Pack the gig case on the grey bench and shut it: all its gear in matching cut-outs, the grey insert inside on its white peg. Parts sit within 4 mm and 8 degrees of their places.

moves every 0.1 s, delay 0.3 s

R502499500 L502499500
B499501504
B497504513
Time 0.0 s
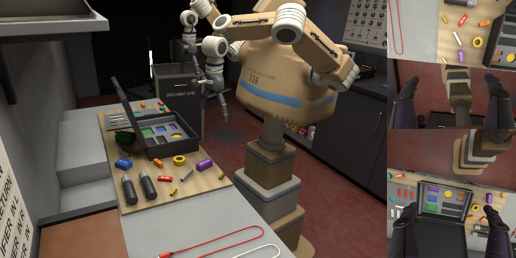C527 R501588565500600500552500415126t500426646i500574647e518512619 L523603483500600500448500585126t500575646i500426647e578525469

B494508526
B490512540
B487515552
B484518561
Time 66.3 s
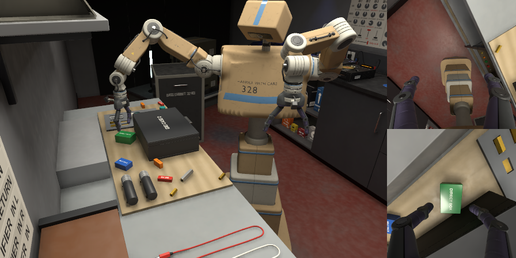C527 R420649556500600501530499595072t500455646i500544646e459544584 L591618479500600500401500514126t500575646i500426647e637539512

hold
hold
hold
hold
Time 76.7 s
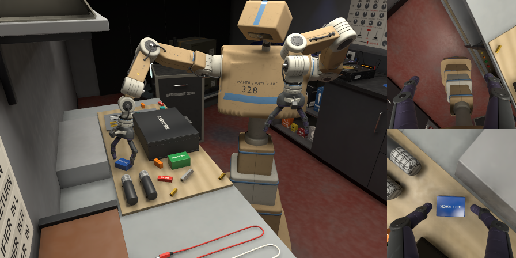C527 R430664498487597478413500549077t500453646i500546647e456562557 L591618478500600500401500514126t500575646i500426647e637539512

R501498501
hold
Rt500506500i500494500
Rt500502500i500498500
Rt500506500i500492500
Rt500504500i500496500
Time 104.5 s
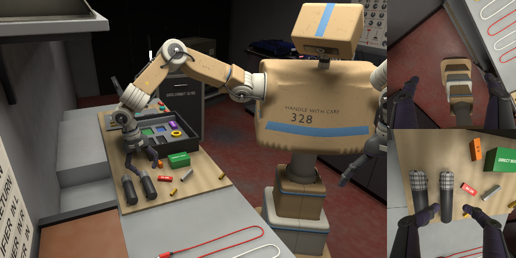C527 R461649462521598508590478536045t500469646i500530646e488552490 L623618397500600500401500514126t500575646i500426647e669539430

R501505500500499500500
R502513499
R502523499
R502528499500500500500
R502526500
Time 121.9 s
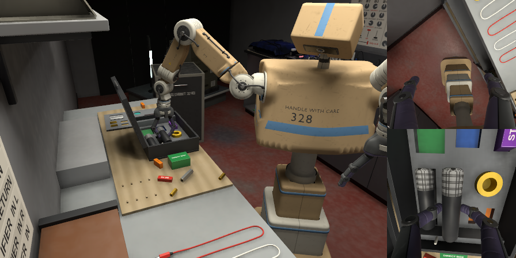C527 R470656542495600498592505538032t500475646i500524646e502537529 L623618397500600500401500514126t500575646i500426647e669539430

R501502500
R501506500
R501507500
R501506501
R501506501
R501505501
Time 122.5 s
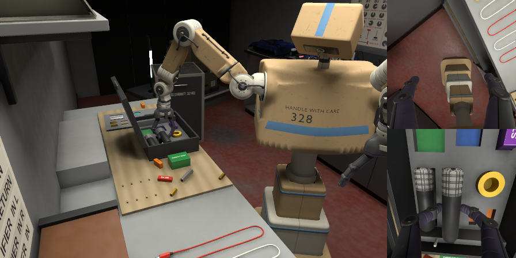C527 R470658542495600498592505538032t500475646i500524646e501539529 L623618397500600500401500514126t500575646i500426647e669539430

R501502500
R501500501
R502499501
hold
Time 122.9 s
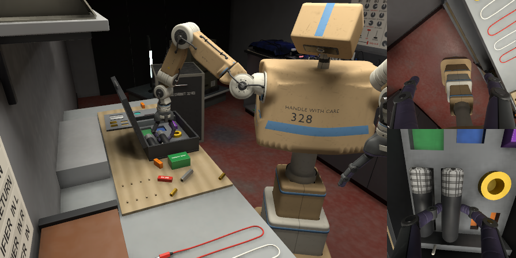C527 R470661542495600498592505538032t500475646i500524646e499541530 L623618397500600500401500514126t500575646i500426647e669539430

hold
hold
R501498501t500509497i500487496
Rt500501500i500499500
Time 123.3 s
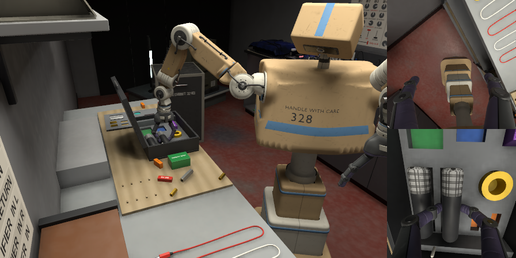C527 R470662542495600498592505538032t500475646i500524646e499541530 L623618397500600500401500514126t500575646i500426647e669539430

Rt500498500i500502500
Rt500496500i500503500
hold
hold
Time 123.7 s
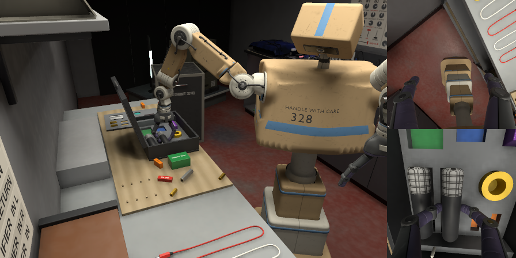C527 R470662542495600498592505538034t500474646i500525647e499542530 L623618397500600500401500514126t500575646i500426647e669539430

Ri500502500
hold
R501495500
R501487500i500501500
R501479501
R501473501
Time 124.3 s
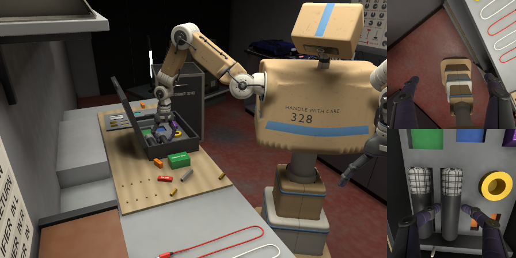C527 R470662542495600498592505538041t500471646i500528646e500541530 L623618397500600500401500514126t500575646i500426647e669539430

R502476501
R501484500
R501492501
hold
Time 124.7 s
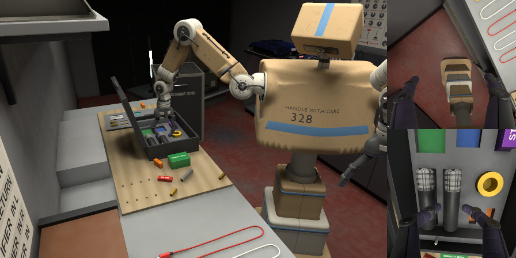C527 R470653542495600498592505538041t500471646i500529646e504535528 L623618397500600500401500514126t500575646i500426647e669539430

hold
hold
hold
hold
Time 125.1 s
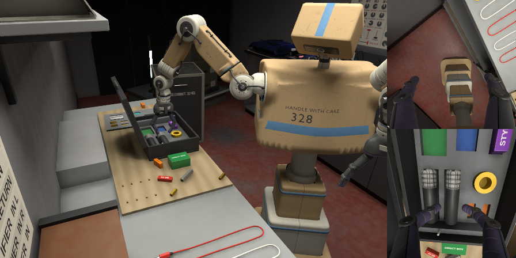C527 R470651542495600498592505538041t500471646i500529646e505534527 L623618397500600500401500514126t500575646i500426647e669539430

R501499500
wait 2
R501499501
hold
R501499500t500494500i500506500
R501498494502500496500t500482500i500518500
R502496486504501492500t500473500i500528500
R503492473507502489500t500477500
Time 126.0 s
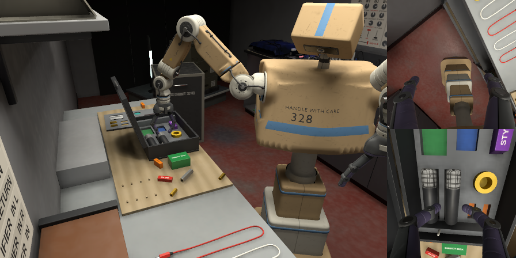C527 R470651541495600498592505538043t500470646i500529646e505534527 L623618397500600500401500514126t500575646i500426647e669539430

R506489462509503489500
R513484455
R519483454502501500500
R526491456498500504500e518485503
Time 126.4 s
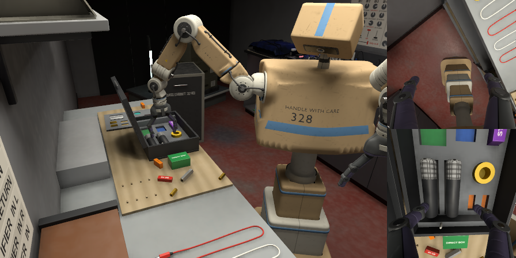C527 R471648531509599507593489535096t500443646i500555647e502533516 L623618397500600500401500514126t500575646i500426647e669539430

R531501459496499505500e513496530
R530507465494498505500e506503533
R526509472494497504500
R520508481495498503500
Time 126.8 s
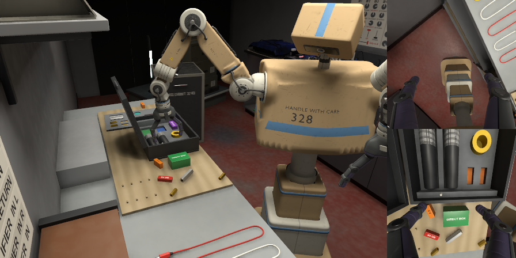C527 R481645512506600507593492535098t500442646i500557646e508527516 L624618397500600500401500514126t500575646i500426647e669539430

R514505488497499502500
R508501495498499501500
R504499499
R502499501499500500500
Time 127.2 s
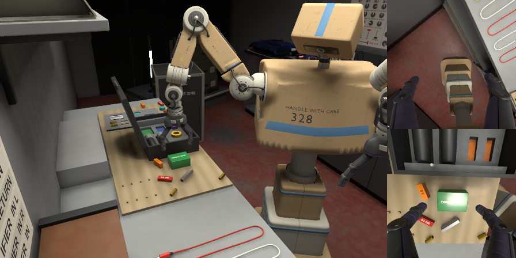C527 R489649503500600501593499538099t500442646i500557646e508528520 L623618397500600500401500514126t500575646i500426647e669539430

hold
hold
hold
R502507501
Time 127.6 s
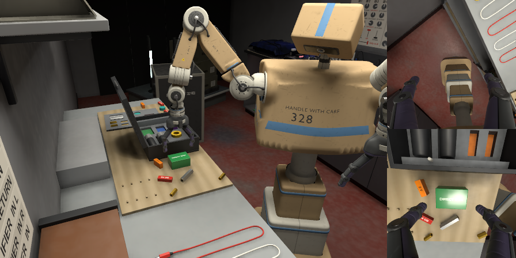C527 R489649502500600500592500538099t500442646i500557646e508528521 L623618397500600500401500514126t500575646i500426647e669539430

R502517501
R501524501
R501525501
R501518501
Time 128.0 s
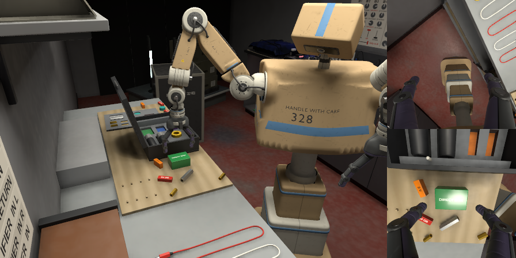C527 R490653502500600500592500538099t500442646i500557646e505531521 L624618397500600500401500514126t500575646i500426647e669539430

R502509501
R502502501
hold
hold
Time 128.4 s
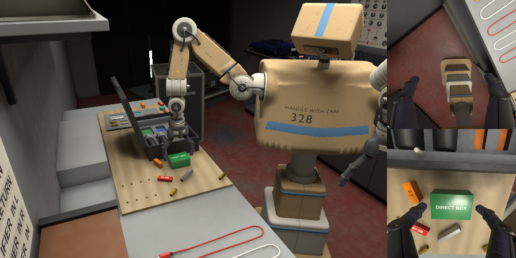C527 R489661502500600500592500538099t500442646i500557646e498538520 L623618397500600500401500514126t500575646i500426647e669539430

hold
Rt500512500i500488500
Rt500508501i500490501
Rt500504500i500496500
Rt500498500i500499500
Rt500506500i500484499
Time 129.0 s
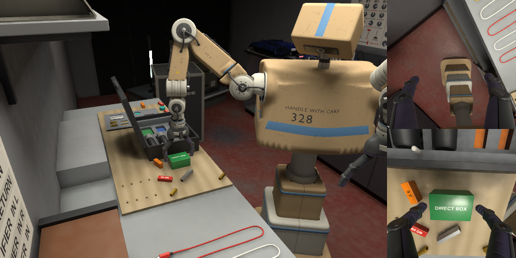C527 R490661502500600500592500538095t500444646i500556647e498538520 L623618397500600500401500514126t500575646i500426647e669539430

Rt500518499i500469496
Rt500526498i500460492
Rt500524498i500466494
R501494501t500523498i500468494
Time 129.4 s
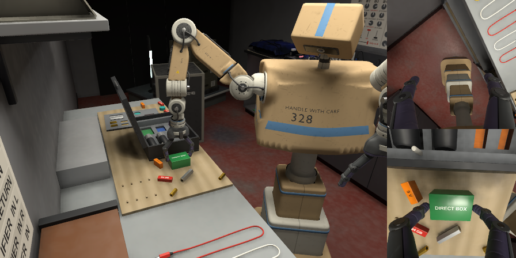C527 R490661502500600500592500538081t500449646i500546647e498538520 L623618397500600500401500514126t500575646i500426647e669539430

R501485501t500519498i500472495
R500476501500501500500t500516499i500476497
R498470501501502500500t500514500i500480498
R497473502502503500500t500512499i500483498
R497482502t500511500i500484499
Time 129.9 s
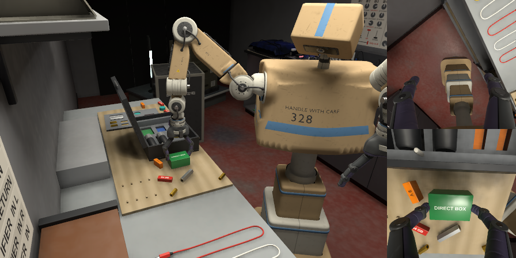C527 R489658502500600500592500538079t500450646i500545647e502534520 L623618397500600500401500514126t500575646i500426647e669539430

R499491501501502499500t500510500i500485499
Ri500486499
Rt500509500
R501498501
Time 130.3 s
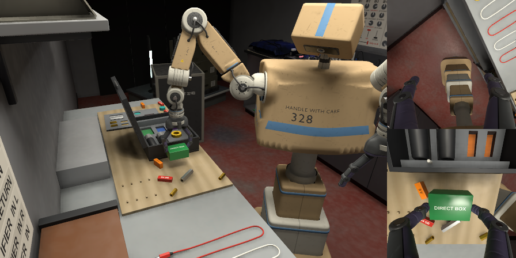C527 R488650503500600502594499535080t500449646i500545647e507529520 L624618397500600500401500514126t500575646i500426647e669539430

hold
R499493501500501500500
R495485502502504500500i500487499e505499509
R488476507504511499500e506504523
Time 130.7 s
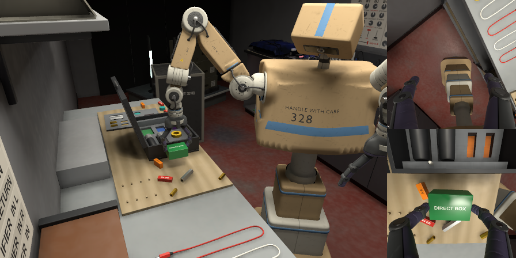C527 R488649503501600502594498534080t500449646i500545647e508529520 L623618397500600500401500514126t500575646i500426647e669539430

R480469515505519498500e504508528
R472471527506526497500e498513525
R466482539506531497500e490516515
R464494548504534497500
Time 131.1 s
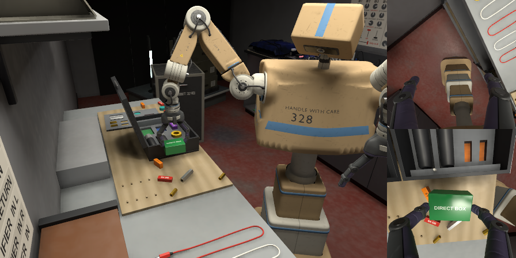C527 R483641506503600507598495520080t500449646i500546647e510529528 L623618397500600500401500514126t500575646i500426647e669539430

R466501555503535498500
R469505559502534500500
R472506560502532501500
R474507560501531503500
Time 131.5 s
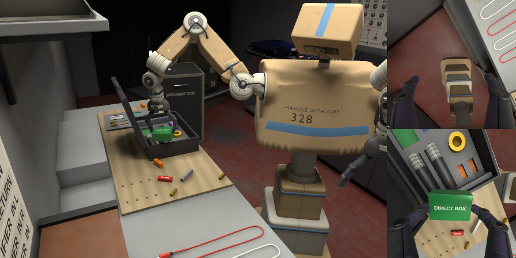C527 R468637524512599508596490472080t500449646i500546647e506536533 L623618397500600500401500514126t500575646i500426647e669539430

R474507560501531506500
R474509561501532508500
R474510558501530509500
R476511551501526508500
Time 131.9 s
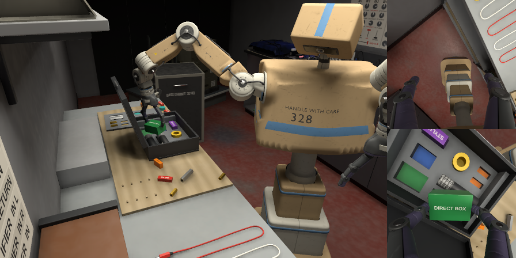C527 R458641545513599503577492437080t500449646i500546647e502543537 L623618397500600500401500514126t500575646i500426647e669539430

R479513539501521507500
R485513524501513505500
R493512511501506503500
R498509504
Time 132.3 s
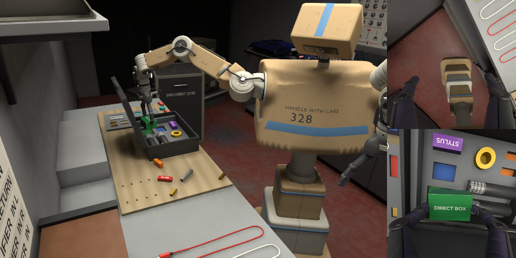C527 R446647569503600499543498410080t500449646i500546647e497560544 L623618397500600500401500514126t500575646i500426647e669539430

R501504502
R501500501
hold
hold
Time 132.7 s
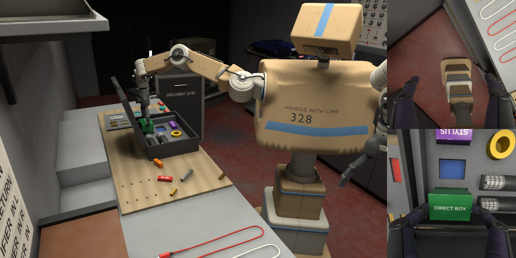C527 R444651571501600500538499407080t500449646i500546647e495565544 L623618397500600500401500514126t500575646i500426647e669539430

hold
R503502499500500501500
R504506498
R503507499
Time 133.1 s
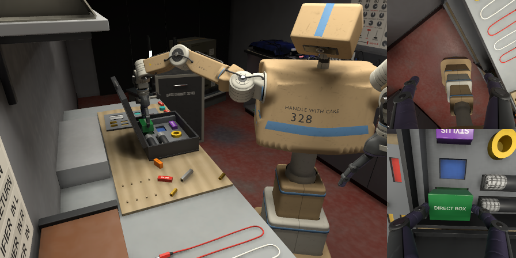C527 R444652572500600500538500407080t500449646i500546647e495565544 L623618397500600500401500514126t500575646i500426647e669539430

R502507501
R501507501
R501506500
R502504500
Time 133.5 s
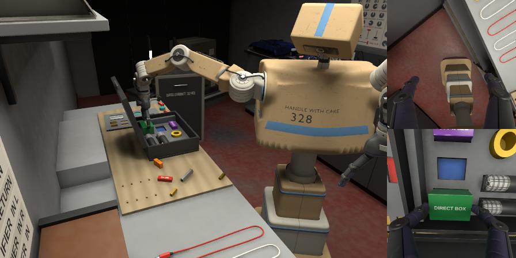C527 R444656571500600500538500407080t500449646i500546647e496567546 L623618397500600500401500514126t500575646i500426647e669539430

R502501500
R502499501
hold
hold
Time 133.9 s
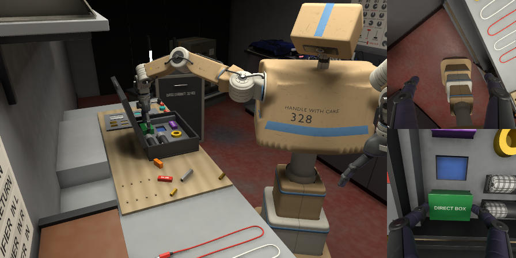C527 R444658571500600500538500407080t500449646i500546647e495568546 L623618397500600500401500514126t500575646i500426647e669539430

R502498500t500507500i500490499
Rt500502500i500497500
Rt500499500i500501500
Rt500497500i500503500
Rt500495500i500505500
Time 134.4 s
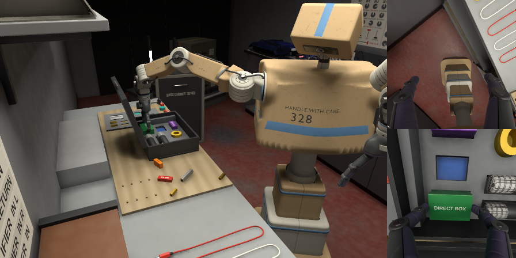C527 R444658571500600500538500407081t500448646i500546647e495568546 L623618397500600500401500514126t500575646i500426647e669539430

Rt500496500i500507500
Rt500499500i500505500
R501499501t500501500
R501498501t500502500
R501493501
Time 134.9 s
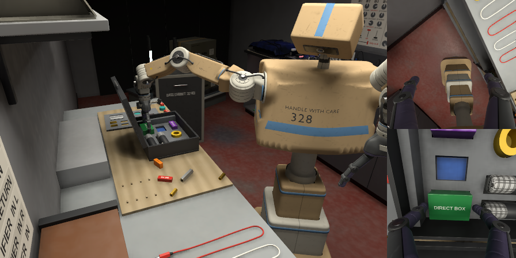C527 R444658571500600500538500407091t500445646i500553647e495568546 L623618397500600500401500514126t500575646i500426647e669539430

R502486500
R502482500
R502482500
R502487501
R502492501
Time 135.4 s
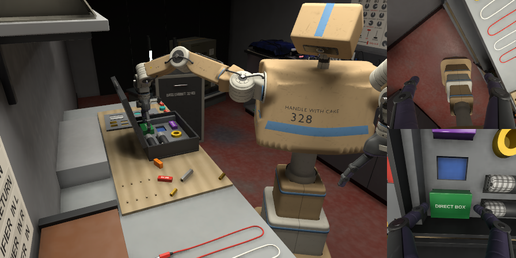C527 R444656571500600500538500407090t500446646i500553647e495567546 L623618397500600500401500514126t500575646i500426647e669539430

hold
hold
hold
R505497492500503499500t500511500i500489500
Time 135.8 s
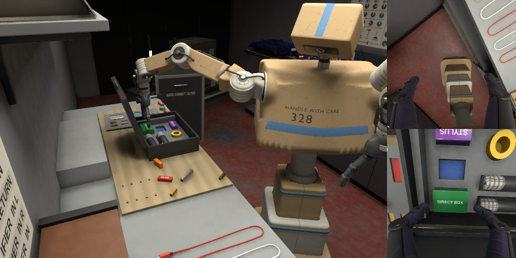C527 R444651571499600500538500407090t500446646i500553647e496563545 L623618397500600500401500514126t500575646i500426647e669539430

R509496481501507498500
R514494468501513497500t500510500i500489500
R519492457501517496500t500505500i500489500
R523491449502521496500t500504500i500488500
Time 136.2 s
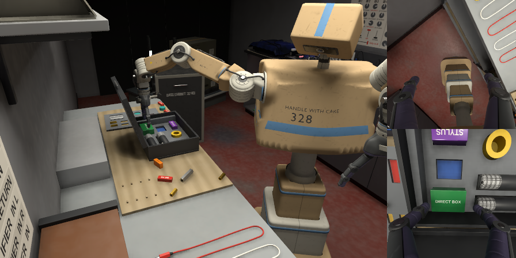C527 R446650567501600501533500406075t500454646i500546647e497561545 L623618397500600500401500514126t500575646i500426647e669539430

R525491444503523496500t500504500i500488500
R526491444502523496500t500511500i500488500
R527491443502524497500t500512500i500494500
R527491444502525499500t500512500i500494500e500494496
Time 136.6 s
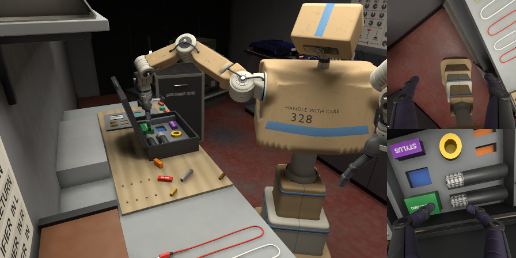C527 R454647547506600504506503400057t500460646i500533647e501555547 L623618397500600500401500514126t500575646i500426647e669539430

R525492444501527501500t500503499i500494499e497491490
R521495444501529502500t500509497i500482495e492495487
R516500444500532502500t500504499i500494498e486505486
R509509451499531503500t500511498i500489497
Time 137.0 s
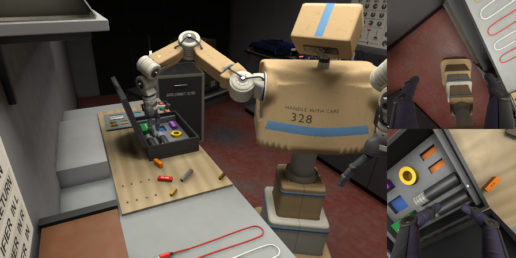C527 R463644527508600505476507403037t500472646i500526647e502553546 L623618397500600500401500514126t500575646i500426647e669539430

R503517461498528505500t500499502i500508503
R500519475497520505500
R500515486497512504500
R500508495498506503500
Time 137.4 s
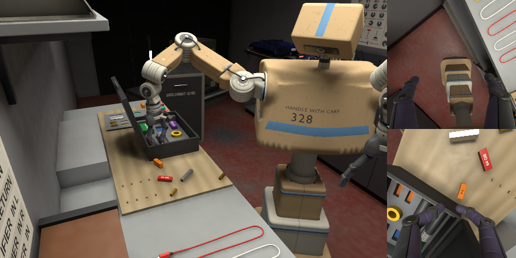C527 R468648503504600503433505426018t500481644i500515644e496556540 L623618397500600500401500514126t500575646i500426647e669539430

R501503499
hold
hold
hold
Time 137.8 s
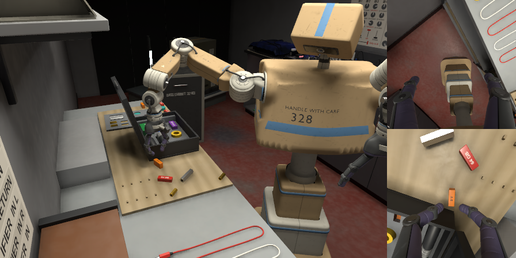C527 R467652499500600500425500434030t500476646i500523647e494559540 L623618397500600500401500514126t500575646i500426647e669539430

R501507501
R501517501
R502524500499500500500
R502525501
R502518501
